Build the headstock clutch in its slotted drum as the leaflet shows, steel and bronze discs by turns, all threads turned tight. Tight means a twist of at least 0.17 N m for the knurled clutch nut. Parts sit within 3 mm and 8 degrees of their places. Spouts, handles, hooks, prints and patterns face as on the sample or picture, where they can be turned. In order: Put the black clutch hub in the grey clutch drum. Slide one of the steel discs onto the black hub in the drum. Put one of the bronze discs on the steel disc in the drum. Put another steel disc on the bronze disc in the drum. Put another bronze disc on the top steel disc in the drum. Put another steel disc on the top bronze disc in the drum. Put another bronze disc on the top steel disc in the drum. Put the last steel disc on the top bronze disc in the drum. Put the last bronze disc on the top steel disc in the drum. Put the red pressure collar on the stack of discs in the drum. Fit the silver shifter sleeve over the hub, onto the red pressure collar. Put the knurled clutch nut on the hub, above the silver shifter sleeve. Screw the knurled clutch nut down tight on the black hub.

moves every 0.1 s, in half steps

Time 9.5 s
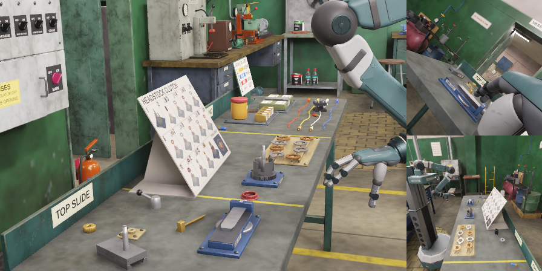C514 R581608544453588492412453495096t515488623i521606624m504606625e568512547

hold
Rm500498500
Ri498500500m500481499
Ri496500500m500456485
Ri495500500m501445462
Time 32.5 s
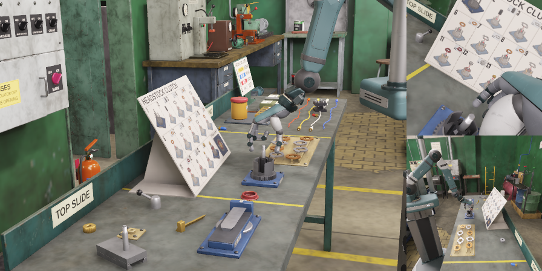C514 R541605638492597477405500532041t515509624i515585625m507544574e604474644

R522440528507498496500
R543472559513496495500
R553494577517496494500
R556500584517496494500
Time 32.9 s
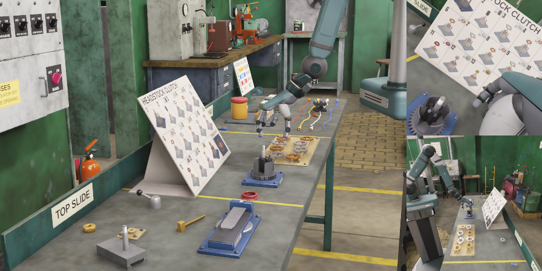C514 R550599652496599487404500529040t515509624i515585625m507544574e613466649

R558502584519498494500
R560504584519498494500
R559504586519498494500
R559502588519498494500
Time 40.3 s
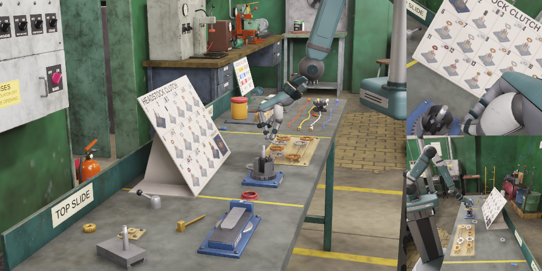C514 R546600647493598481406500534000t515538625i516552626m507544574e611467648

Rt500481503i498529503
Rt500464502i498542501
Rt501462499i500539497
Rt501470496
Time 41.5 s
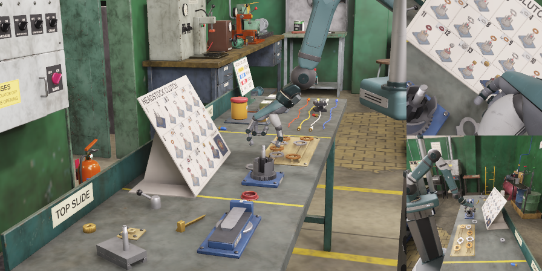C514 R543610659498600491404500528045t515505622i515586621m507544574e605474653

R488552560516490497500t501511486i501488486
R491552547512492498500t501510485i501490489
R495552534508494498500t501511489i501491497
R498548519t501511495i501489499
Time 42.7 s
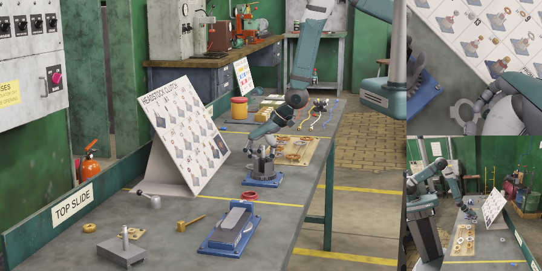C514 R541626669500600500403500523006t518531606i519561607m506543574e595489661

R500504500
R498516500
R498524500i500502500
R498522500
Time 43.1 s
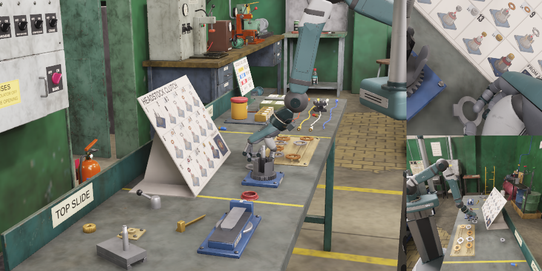C514 R541630669501600500403501523009t517530607i518564608m506544575e593492661

R500516500
R500514500
R500512500
R502508500
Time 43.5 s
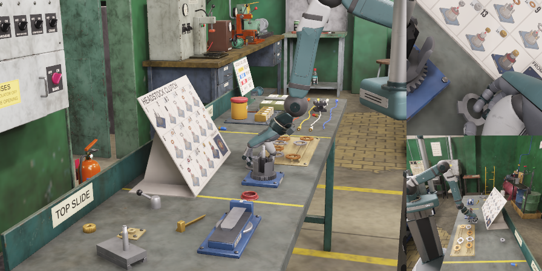C514 R540633669500600500403500523009t517530607i518564608m506544575e592495661

hold
hold
R500498500
hold
hold
R500500500
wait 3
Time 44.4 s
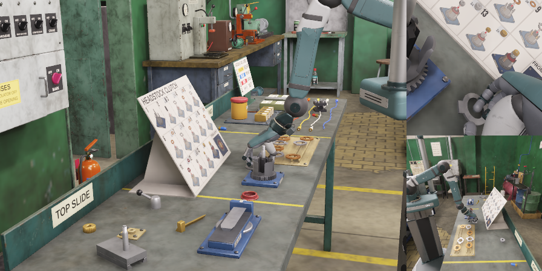C514 R541633669500600500403500523009t517530607i518564608m506544575e591495661

hold
hold
hold
R500502500
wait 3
Rt500505500i500495500
hold
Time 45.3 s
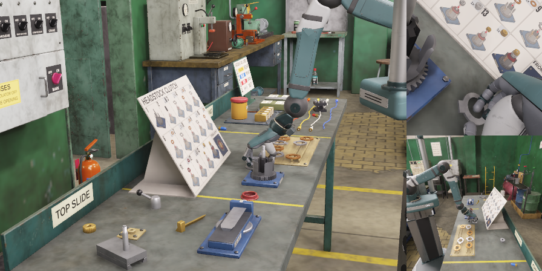C514 R540633669500600500403500523008t517530607i518563608m506544575e591495661

Ri500495500
Ri500495500
Rt500501500i501495500
Rt500502500i501495500
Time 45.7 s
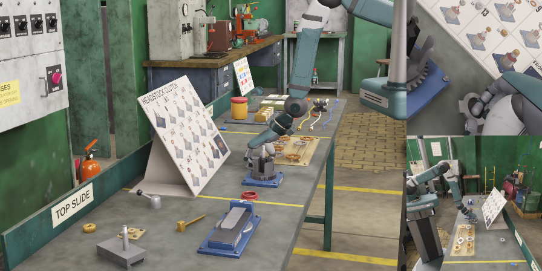C514 R540633669500600500403500523001t517535607i518557608m506544575e591495661

Rt500502500i501495500
Rt500503500i500495500
Rt500499499i500499499
Rt501502498i501497498m500500499
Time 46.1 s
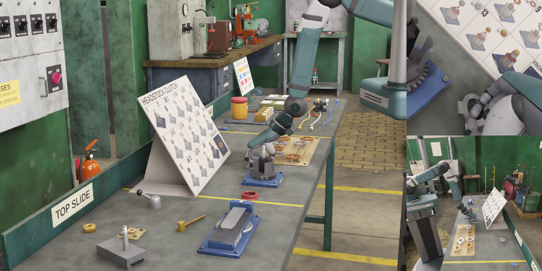C514 R540633669500600500403500523000t517535607i519554609m506544575e591495661

Rt501504496i501495496m500500497
Rt501506497
Rm500500497
Rt501507497i501494497m500500497
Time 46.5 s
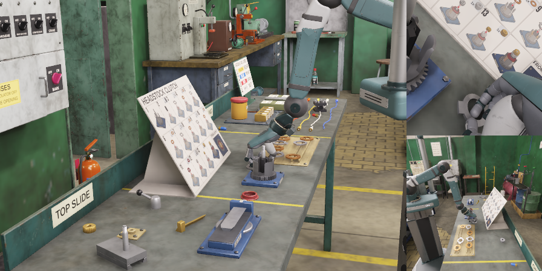C514 R540633669500600500403500523000t517535606i519554608m506544572e591495661

Rm500500497
Rm500500497
hold
Rm500500497
hold
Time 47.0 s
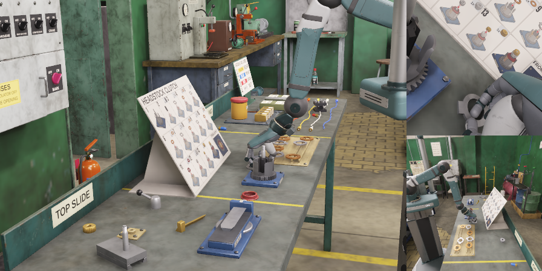C514 R540633669500600500403500523000t517535607i519554608m506544567e591495661

R502502500m500500497
hold
R500500500m500500497
R500500500
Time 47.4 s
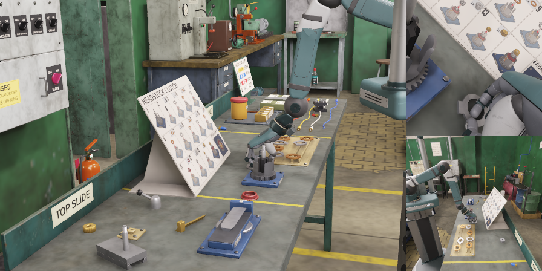C514 R540633669500600500403500523000t517535607i519554608m506544564e591495661

hold
hold
R500492500
R500484500500498502500
R502474500
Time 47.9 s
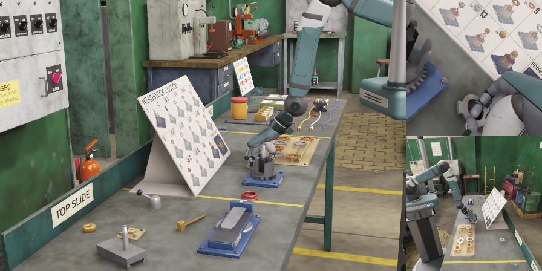C514 R540631669500600500403500523000t517535607i519554609m506544563e592494661

R502468500
R500464500500500500500
R500466500
R500476500
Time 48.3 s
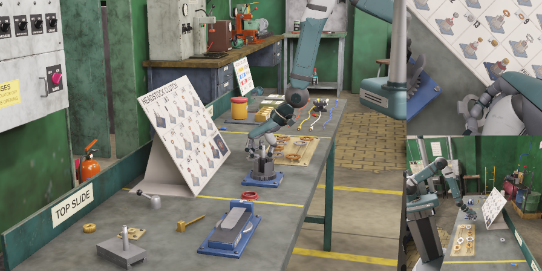C514 R541625669500600500403500522000t517535607i519554609m506544563e595488660

hold
hold
hold
R522494516500504500500
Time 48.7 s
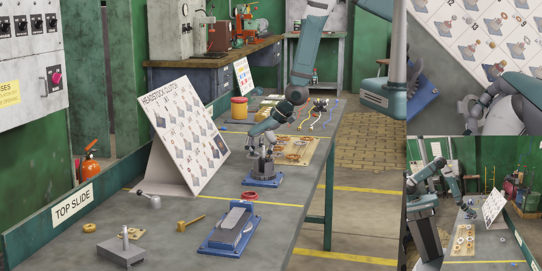C514 R541623669500600500403500523000t517535607i519554609m506544563e596487660

R543486532500510500500
R561482547500514500500
R573482556500518500500
R580486561500520500500
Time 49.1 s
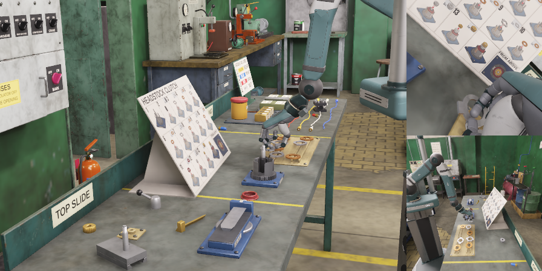C514 R555619680499600500406499534000t517535607i519554609m506544563e601482666

R582492563500520500500
R578500562500522500500
R573508556500520498500
R568514553500520498500
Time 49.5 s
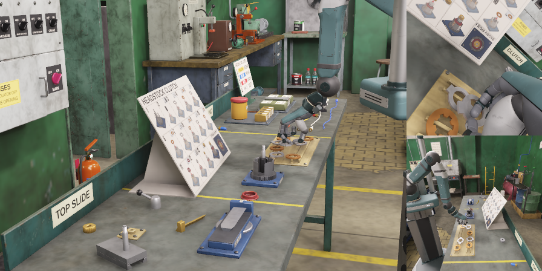C514 R570619691500600500412500547000t517535607i519554609m506544563e607480675

R561516549500518500500t500506497i501493495m500501500
R556518544502518500500
R549520539502516500500
R534522528500510500500
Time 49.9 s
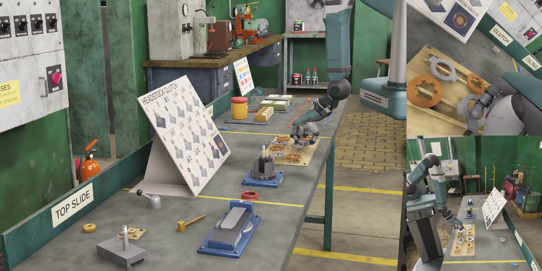C514 R581623700499600500419499558000t517535607i519554609m506545563e610483684

R519524514500506500500
R507524507
R503520504
R500512502
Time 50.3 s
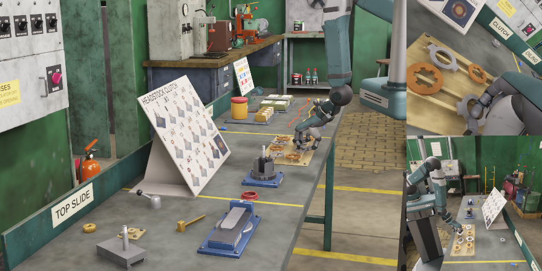C514 R584629702500600500420500561000t517535607i519554609m506545563e608488688

hold
hold
hold
Rt501503499i501497498
Rt500501500i500499500
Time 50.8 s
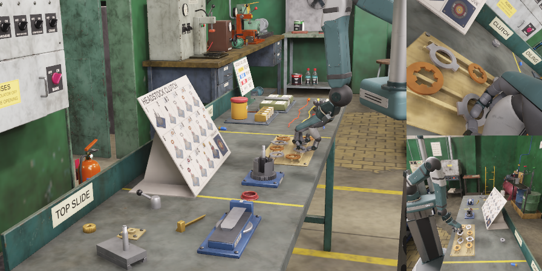C514 R584629702500600500420499561000t517535607i519554608m506545563e608488688

Rt500498500i500502500
Rt500497500i500503500
R502500500i499504500
Rt500501500i499504500m500499505
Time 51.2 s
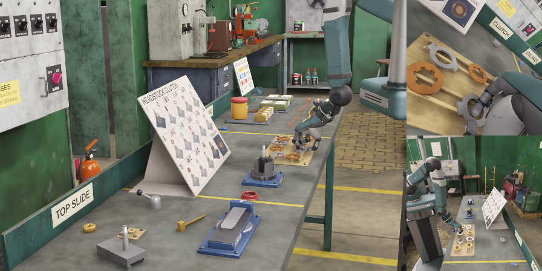C514 R584629702500600500420499561003t517533607i519556608m506545563e608488688

Rm500498507
Rm500499508
R500492500m500498504
R500476500t501501500m500499503
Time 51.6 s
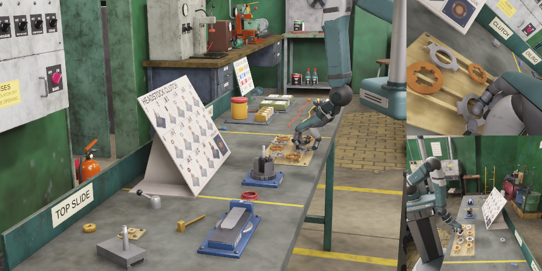C514 R584628702500600500420499561002t517534607i518559608m506543571e608488688

R500466500m500500502
R502466498
R500476500m500501502
R500488500
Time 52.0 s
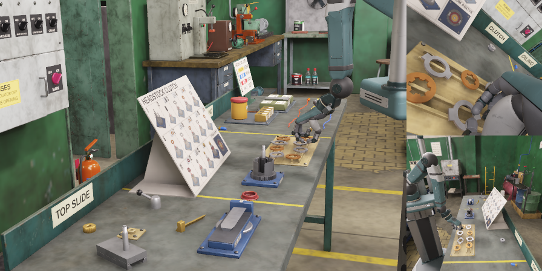C514 R584622701499600500420499561001t518535607i518559608m506543573e612481685

hold
Rm500501501
hold
Rt500499501i500501502
Rt500493508i498510511
Rt500477517i497527517
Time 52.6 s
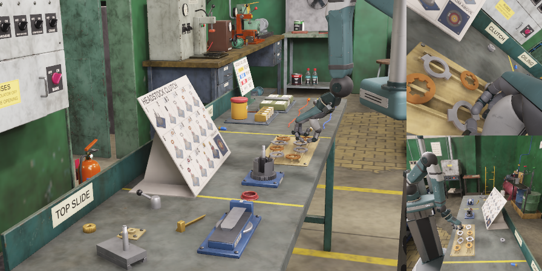C514 R584621701499600500420499561004t518533609i517562613m506544574e612481685

Rt500463516i497537513
Rt498462508i499533504
hold
Rt498487498i501508498
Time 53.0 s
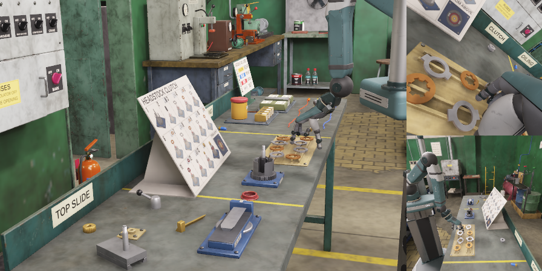C514 R584621701499600500420499561066t516492624i515603625m506544574e612481685

hold
hold
Rt500506501i500495501
Rt500511501i500489501
Rt500516501i500487501
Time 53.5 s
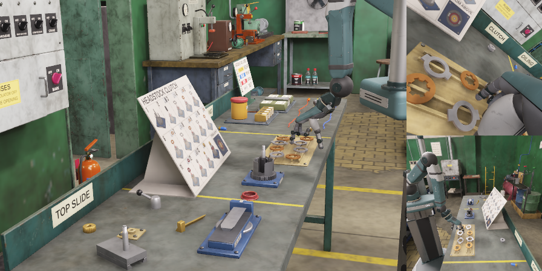C514 R584621701499600500420499561063t516493624i515599625m506544574e612481685

Rt500513500i500487500
Rt500512500i500489500
Rt500510500i500488500m500500499
Rt500504500i500496500m499500500
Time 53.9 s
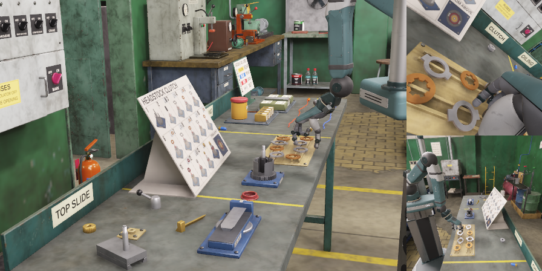C514 R584621701499600500420499561039t516509624i515584625m506544574e612481685

Rt500513499i501488499m500500499
R500500500502498500500t500499500i500502500m500500501
R500500500504494497500
R498500500505488495500
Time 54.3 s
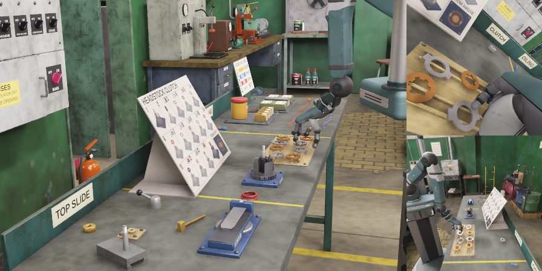C514 R584621702500600502419499559034t516513624i516581625m506544574e612481685

R496500501511482494500t499497500
R494502499513476491500
R494502499514474491500
R494500499517472492500
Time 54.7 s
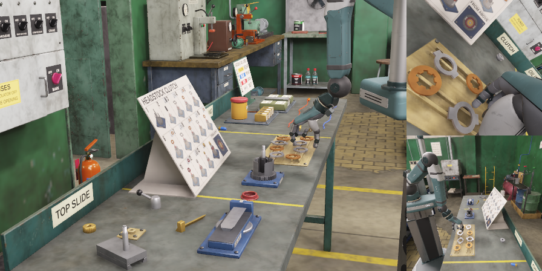C514 R583622702506599511410500545038t515510624i515583625m506544575e611481684

R496500499519472492500
R496502499519472494500
R495502497519474494500
R495502497520474496500
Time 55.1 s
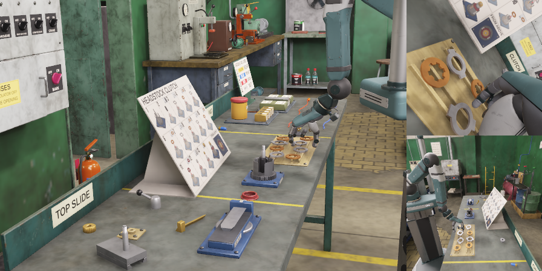C514 R582622702507596527403500525038t515510624i515583625m506544575e609482683

R496502499522474496500
R496504499522474496500
R496504499522476498500
R496504499524476499500
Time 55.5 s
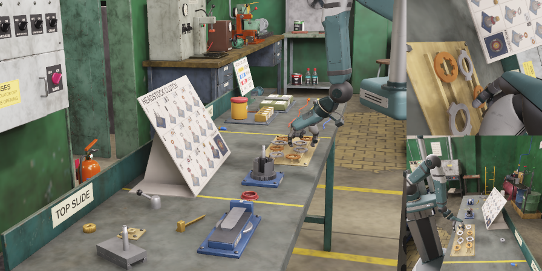C514 R581622703502590544400500506038t515510624i515583625m506544575e607485683

R498504498522478499500
R498508498518482500500
R500518498513490501500
R500526500507496503500
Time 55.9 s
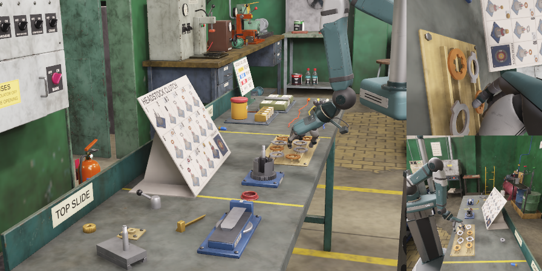C514 R580624703496583556400500493038t515510624i515583625m506544575e603491684

R500518500
R500506500500500500500
hold
hold
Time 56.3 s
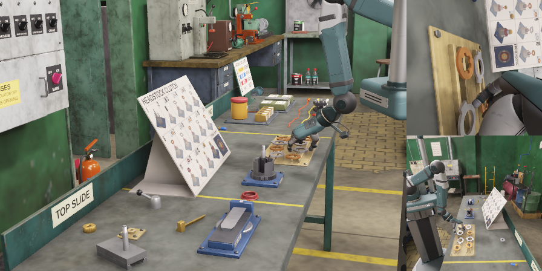C514 R580626703495582557400500492038t515510624i515583625m506544575e602493684

Rt500506500i500495500
hold
Ri499495500
Rt501504500i500495500
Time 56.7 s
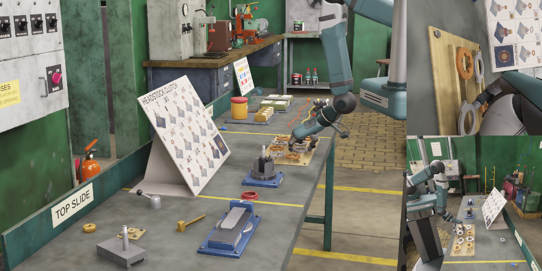C514 R580627703495582557400500492031t515515624i515579625m506544575e602493684

Rt501500500i500499500
Rt500503500i500497500m500500498
Rm500500497
Rt500504500i501496500m500500497
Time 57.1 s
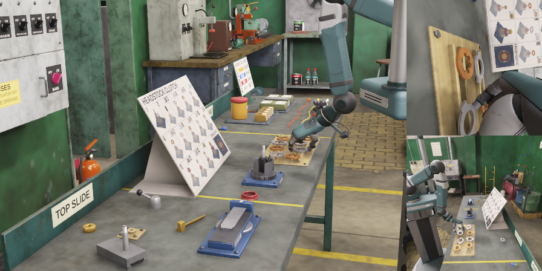C514 R580626703495582557400500492031t515515625i515578625m506544573e602493684

Rt500504500i501495500m500500497
Rt500505499m500500497
Rm500500497
Rt500504499
R498498500494504499500i500496499
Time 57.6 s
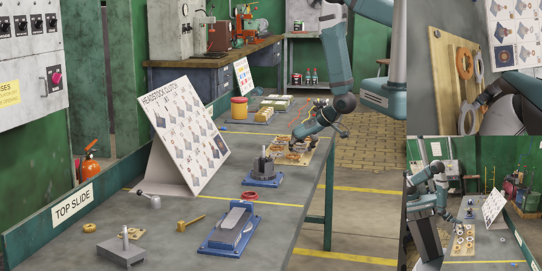C514 R580626703495582557400500492030t515516624i515577626m506544569e602493684

R498498500485510499500t500503500
R498498500480516500500i500497499m500500501
R498498500476522501500
R498498500474524501500i500498500
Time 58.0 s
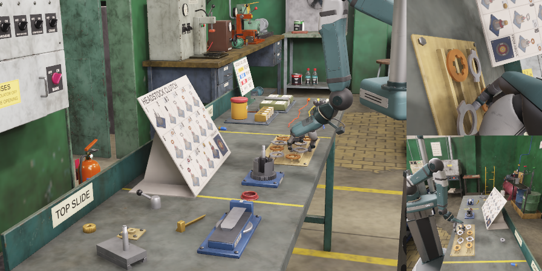C514 R579627702501589545400500504030t515515624i515577625m506544569e604490684

R498498500476526503500t500503500m500500501
R498498500476526503500
R498498500476528505500m500500501
R500498500477528507500
